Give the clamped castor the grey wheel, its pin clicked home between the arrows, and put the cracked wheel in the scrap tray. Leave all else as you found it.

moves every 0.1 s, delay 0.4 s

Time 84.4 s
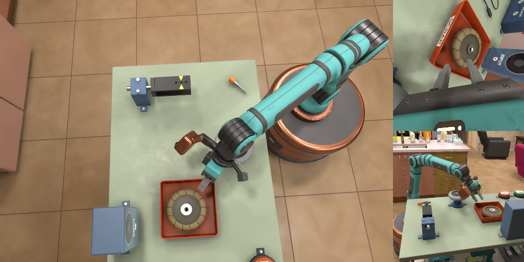C573 R510731278464577447456436437040

R534490558498488501500
R534493558498487501500
R534498558498487501500
R533503556498488501500
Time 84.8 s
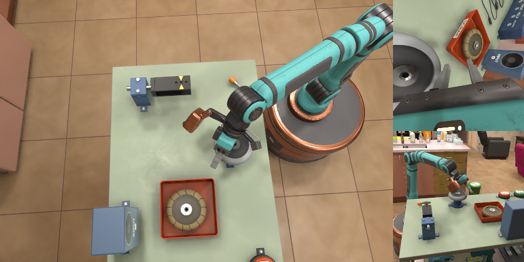C573 R521725297471575441466434433040

R530507551498489501500
R526509544498491501500
R520509533499493501500
R514507522
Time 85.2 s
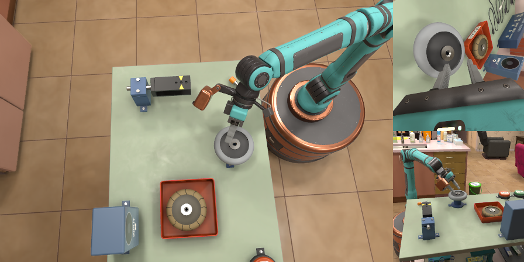C573 R532724317479573435477431431040

R508503511500498500500
R503501505500499500500
hold
hold
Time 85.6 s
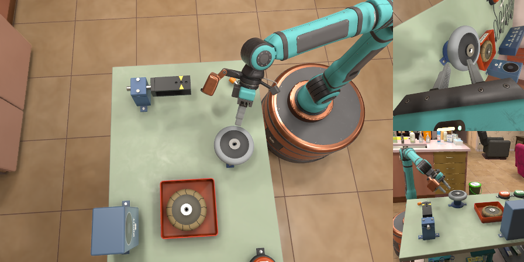C573 R538727327483571432483430431040

hold
R501501498
R500505494
R499510489
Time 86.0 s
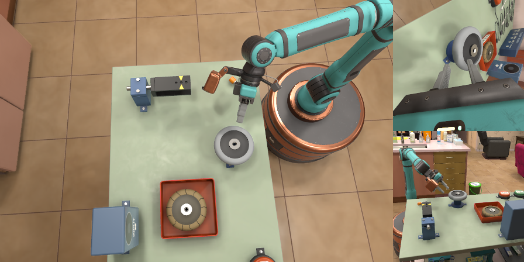C573 R539728328484571432484430431040

R498514485
R498515485
R498514487
R499510490500500500500
R500506494
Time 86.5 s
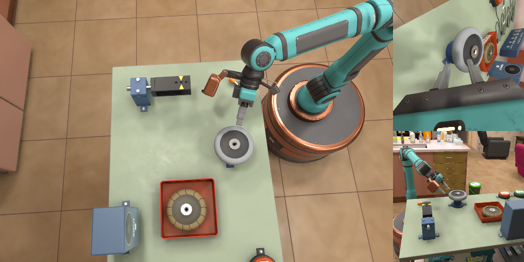C573 R538731325484571432484430431040

R501502497
hold
hold
R501499501500500500460
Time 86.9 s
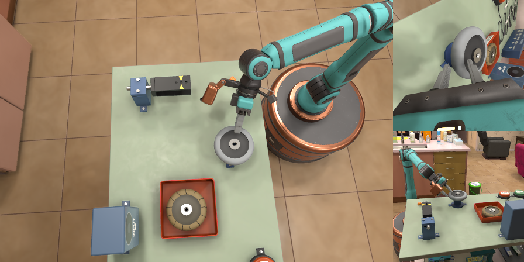C573 R537736321484572432484430430040

hold
hold
hold
hold
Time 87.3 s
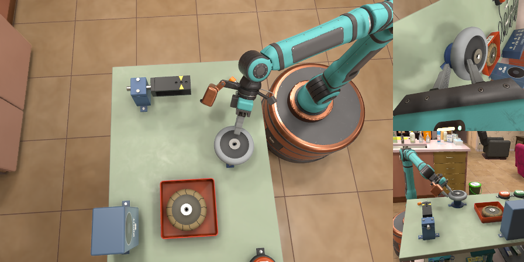C573 R537736320484571432484430430030

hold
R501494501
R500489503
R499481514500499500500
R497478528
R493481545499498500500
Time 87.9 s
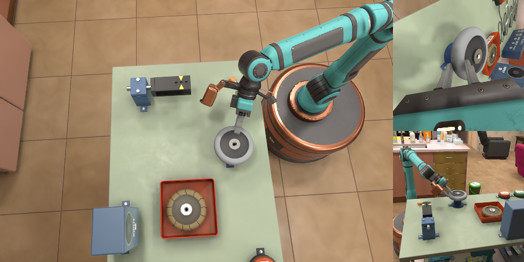C573 R537736320484572432484430430029

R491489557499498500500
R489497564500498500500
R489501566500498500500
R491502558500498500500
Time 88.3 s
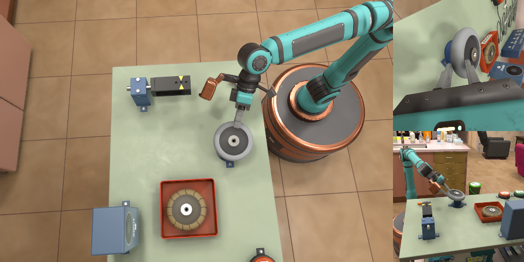C573 R536730328485572432484430430031

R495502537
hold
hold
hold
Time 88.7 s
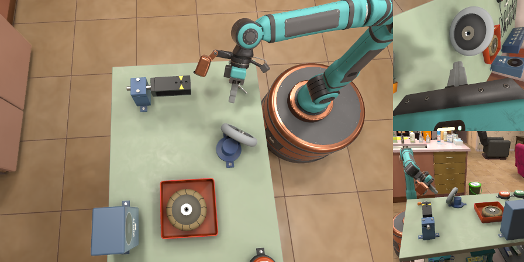C573 R531730350487571431486430430000

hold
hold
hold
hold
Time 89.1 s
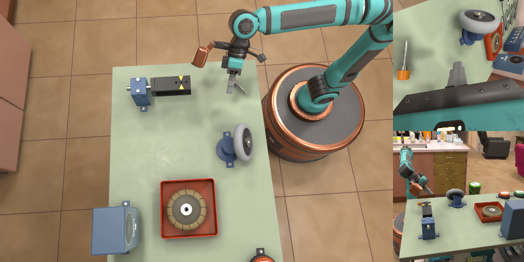C573 R531730354487571431486430430000

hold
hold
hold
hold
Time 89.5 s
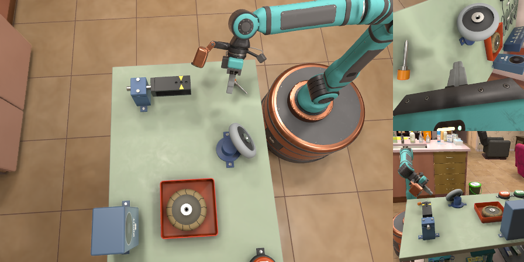C573 R531730354487571431486430430000

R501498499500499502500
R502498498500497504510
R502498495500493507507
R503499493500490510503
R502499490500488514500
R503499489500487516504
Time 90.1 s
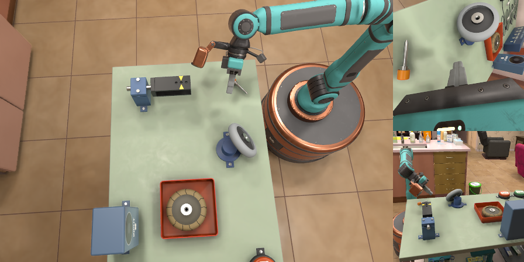C573 R531730354487571431489430430006

R503498488499486517500
R503499488499485516504
R503499488500485516500
R503499488500485517504
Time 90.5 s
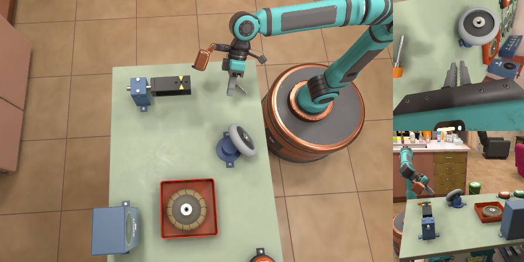C573 R531730351486569429509430429013

R503499488500485517500
R503499488500485517504
R503499488500485516500
R503499488500485517503
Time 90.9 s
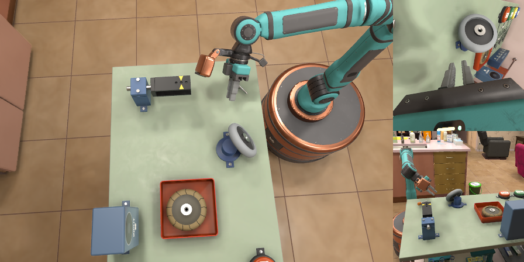C573 R532730347485567427532433433021

R503499488499486517500
R504499489499486517504
R504498489500485516500
R504499488500485516504
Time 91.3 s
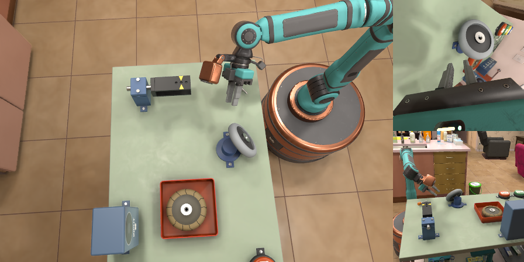C573 R533730342486564424556442441028

R503499488500485516500
R504499488500485516503
R504499489500486516500
R504499490500488514500
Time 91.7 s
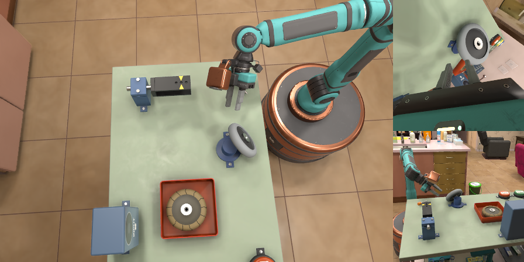C573 R533730338487561422576456453036

R503499493499491511500
R502498495499494507500
R502498498500496504500
hold
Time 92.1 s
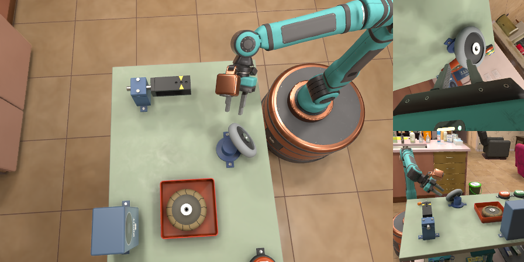C573 R534730334489558420590472468039

hold
hold
hold
hold
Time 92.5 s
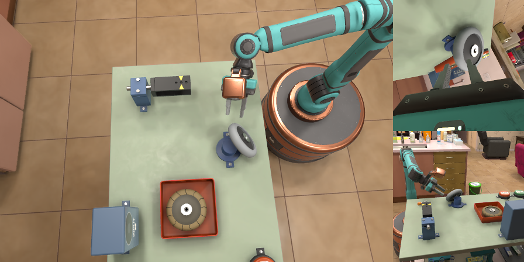C573 R535730332491557419595480475039

R501499500
R501500500
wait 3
R501501497499499499500
R500503493499498498500
R499508487498496497500
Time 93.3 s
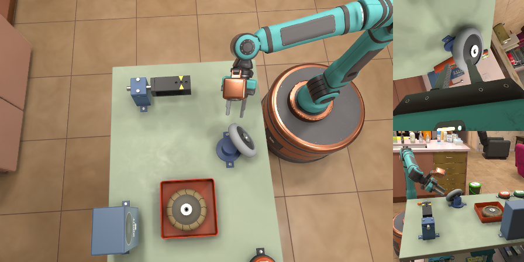C573 R535730332491557419595480475039

R498511483498495496500
R498512482498496497500
R499510484
R501507489
R501504493
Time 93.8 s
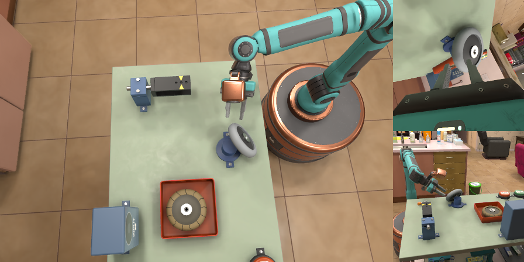C573 R534732329495556418595477478039

R501501496
hold
hold
hold
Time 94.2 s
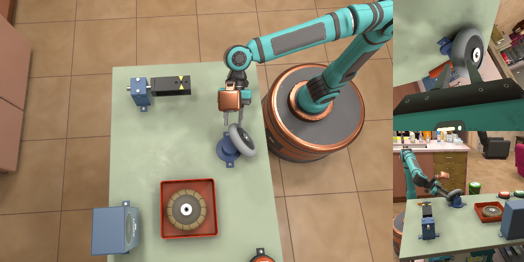C573 R534736323498556417595475481039

R501498501500500500462
hold
hold
hold
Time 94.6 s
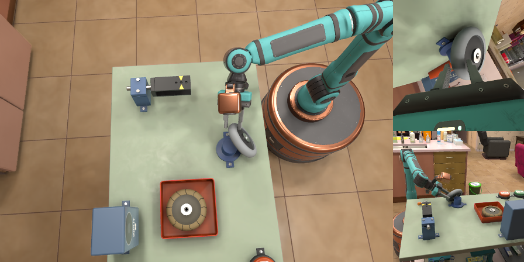C573 R534737323498555417595475481038

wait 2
R502495502
R503491502
R504483505499501499500
R503478508499502497500
R500476516499505493500
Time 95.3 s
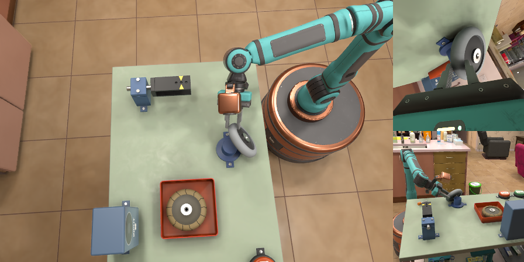C573 R534737323498556417595475481029

R497478524500509490500
R494484531500512486500
R493490535500514484500
R491496537500515483500
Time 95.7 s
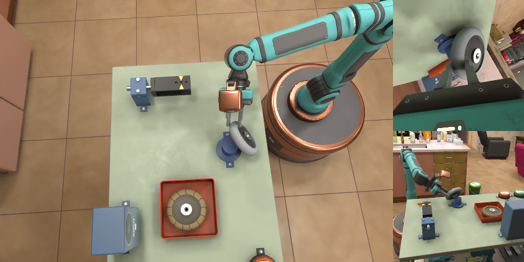C573 R534732324498556417594473480029

R491500538500516483500
R491502538501515483500
R492502538501515482500
R491502538501515482500
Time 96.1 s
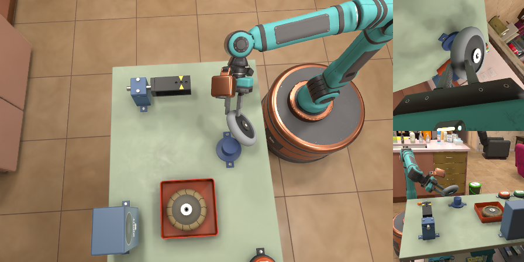C573 R531727336495557418582456464029

R491502538500516482500
R491503538500516483500
R491503538500516483500
R492503538501515483500
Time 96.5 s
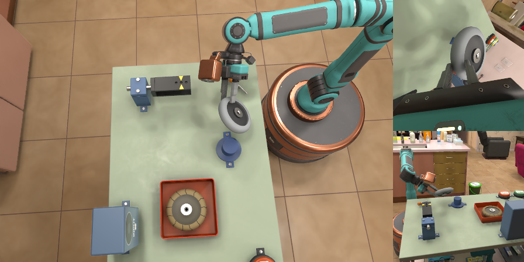C573 R528728348493559420566442452029

R491503537501515483500
R491503538500515483500
R492502537500515483500
R492502536500514483500
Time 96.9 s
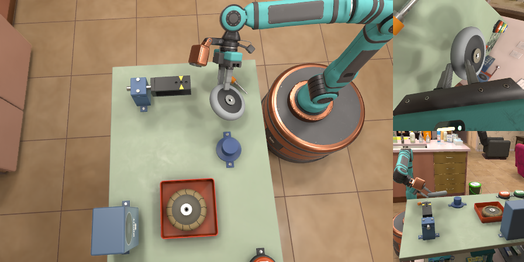C573 R524730361490561422542431441029

R493501533500513485500
R494502527500511487500
R496501522500509490500
R497500515500507493500
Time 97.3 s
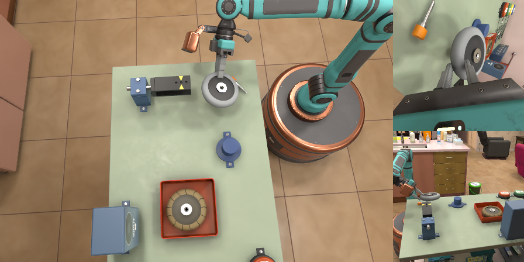C573 R521731376489565424512425434029

R498499510500504495500
R500498505500502498500
hold
hold
